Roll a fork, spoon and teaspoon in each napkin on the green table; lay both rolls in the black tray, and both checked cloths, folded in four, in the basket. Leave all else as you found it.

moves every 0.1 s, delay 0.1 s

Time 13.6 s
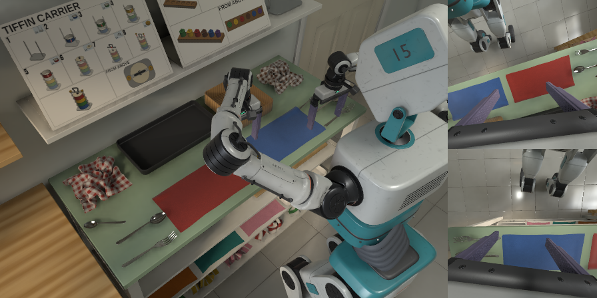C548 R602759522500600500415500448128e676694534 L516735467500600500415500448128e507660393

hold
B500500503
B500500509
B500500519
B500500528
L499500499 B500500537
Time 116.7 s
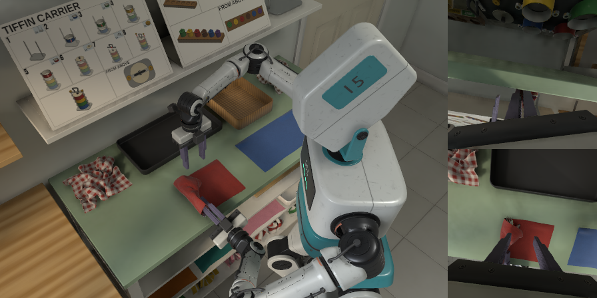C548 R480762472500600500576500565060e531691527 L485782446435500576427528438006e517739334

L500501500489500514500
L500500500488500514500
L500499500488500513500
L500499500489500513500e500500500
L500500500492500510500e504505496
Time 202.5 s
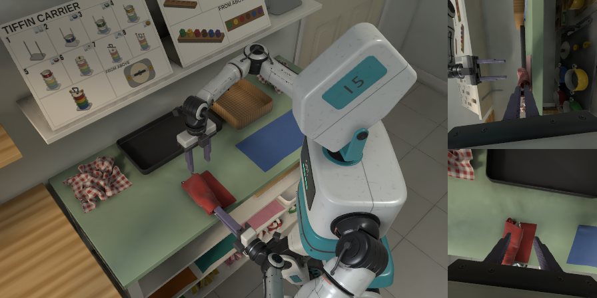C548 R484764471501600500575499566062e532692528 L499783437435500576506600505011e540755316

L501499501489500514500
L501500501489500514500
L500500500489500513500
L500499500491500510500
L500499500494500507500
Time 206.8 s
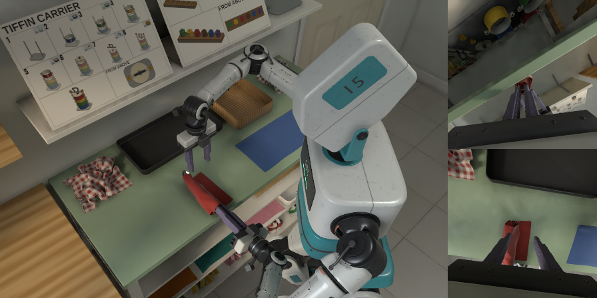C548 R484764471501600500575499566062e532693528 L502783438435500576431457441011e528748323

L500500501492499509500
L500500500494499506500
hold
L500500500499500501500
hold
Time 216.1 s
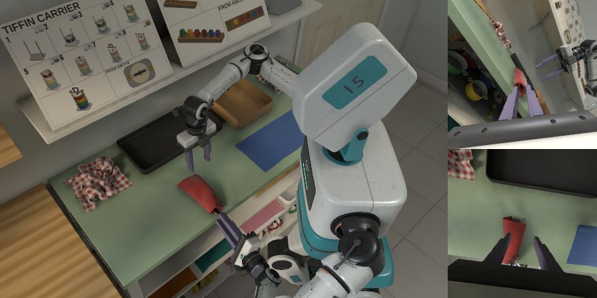C548 R484764471501600500575499566062e532692528 L502782429447502585528406520020e526735313

R501500502500495500500 L500499499e505503495
R502500503500492500500 L500497499501500499500e508504492
R502500504500489500497 L500496498e507502493
R503500506500485500500 L500496498501500499500e504499494
R504500507500482500500 L499496497501500499500
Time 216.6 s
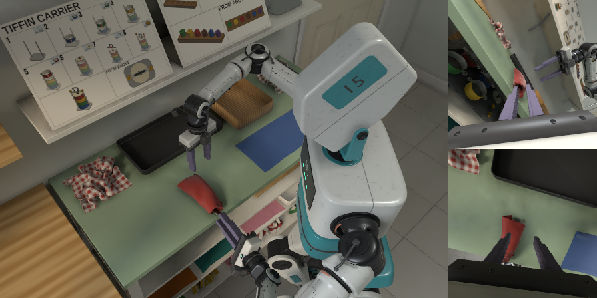C548 R485764473500600500565500576060e533693529 L502781428447502585527406519020e528736311

R504500507500482500500 L499495497501500499500
R503500507500482500497e506497505 L499494497501500499500
R503500507500482500500e506498505 L499493496502500498500
R504499507500482500497 L498492495502500498500
R504500507500481500500 L498492495502500498500
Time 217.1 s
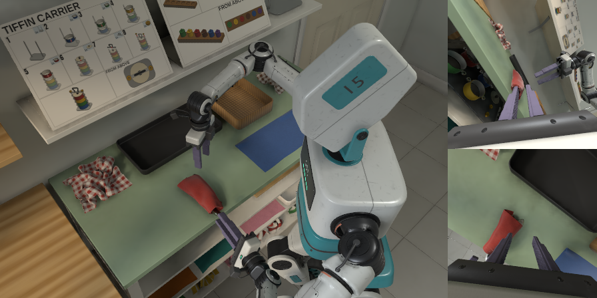C548 R487764477500600500535500594053e536693532 L502778426447502585524404517020e529734308

R503500507500481500500 L499491495502500498503
R504500507500482500500 L498490495502500498500
R504500507500482500497 L497489494502500497504
R504500507500482500500 L497488494503500497500
R504500507500482499497 L497488493503500497500
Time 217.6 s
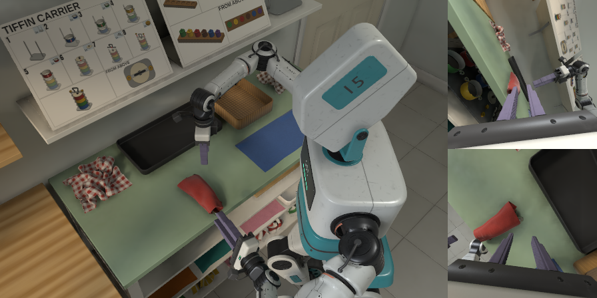C548 R489764480500600500500500600050e539694536 L501772423447501585519403513024e531730304

R504500507500482499500 L496488493502500498500
R503500507500481500500 L496488494502500498504
R503500507500481500500 L496488493503500497500
R504500507500482500497 L496488493503500497500
R504500507500482500500e507499505 L496488493503500497500
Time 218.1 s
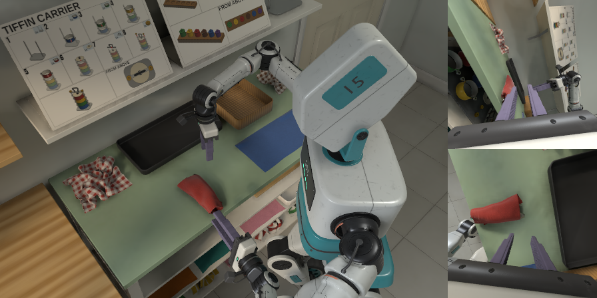C548 R491764484500600500465500594044e542695538 L498766419447500585514401508028e534726299

R504500507500482500497e506499504 L495488494503500497505
R503500507500482500500e506500504 L495488494502500497500
R503500507500481500500 L495489494502500498500
R504500507500481500500 L495489493502500498500
R504500507500482500497 L495490494502500498505
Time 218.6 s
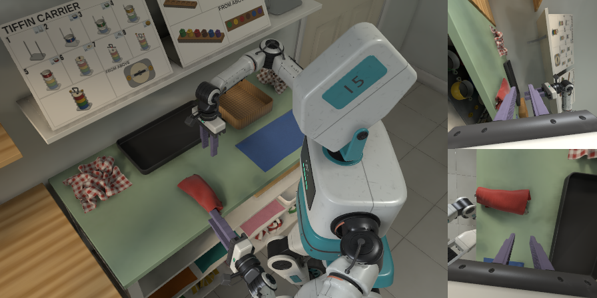C548 R493764488500600500434500575041e546696541 L496759416447499585509401504033e537721295

R504500507500482500500 L495490495502500498500
R504500507500482500500 L496491496502500498500
R504500507500482499500 L496492496502500498500
R504500508500482499497 L496493496502500498503
R503500507500481500500 L496494496
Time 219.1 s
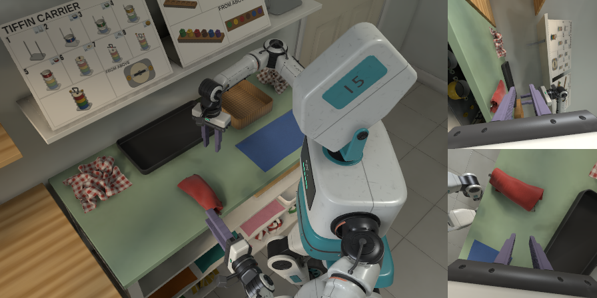C548 R495764492500600500412500548035e550697543 L493754413447498585505400500041e540717293

R503500507500481500497 L497494496501500499500
R504500507500482500500 L497495497501500499500
R504500507500482500500 L497496498501500499500
R503500506500484500500 L498496498
R502500505500487500500 L499497498501500499503
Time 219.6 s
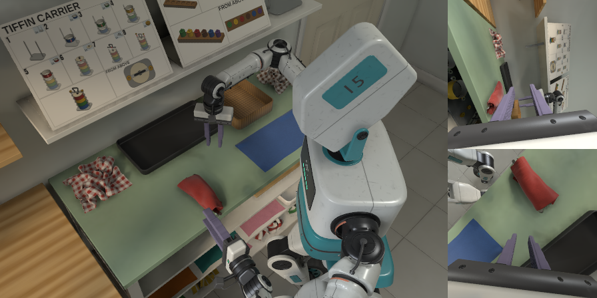C548 R497764496500600500401500515032e553698545 L492751411447497584503400499041e542716291

R502500503500491500500e503497501 L499498499
R502500502500494500500 L499499499
hold
R500500501
hold
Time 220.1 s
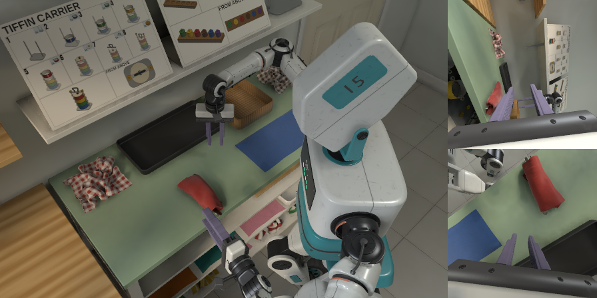C548 R498764497500600500400500502032e555698546 L491751411447497585502400498044e542715290

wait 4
L499501502499501499500
L499504504498502498500
L498507506496504498500
L497510508494505497500
L497513509493506495500e494497504
